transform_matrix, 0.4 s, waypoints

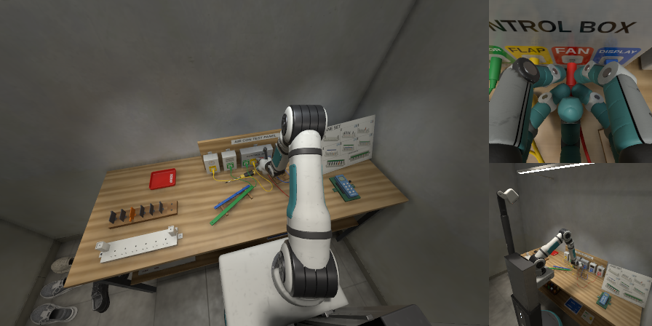R 673 -110 58, 72 1 -69, -55 -59 -59, 19, tips 0 -22 146, 19 -6 146, 6 7 143, 12 -17 93, -7 -3 143. Base. Head -14 49. Camera 18 167 878, 64 -16 -75, -24 -97 0
matrix: 0.416 -0.554 0.721 0.673 -0.806 -0.592 0.010 -0.110 0.421 -0.585 -0.693 0.058; gripper: 0.019; thumb: 0.000 -0.022 0.146; index: 0.019 -0.006 0.146; middle: 0.006 0.007 0.143; ring: 0.012 -0.017 0.093; little: -0.007 -0.003 0.143
base: 0.000 0.000 0.000
head: -0.243 0.850

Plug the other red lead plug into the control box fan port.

matrix: 0.415 -0.551 0.724 0.682 -0.805 -0.593 0.010 -0.112 0.424 -0.587 -0.689 0.059; gripper: 0.004; thumb: 0.000 -0.023 0.146; middle: -0.003 -0.003 0.135; little: 0.004 0.002 0.135
head: -0.242 0.850
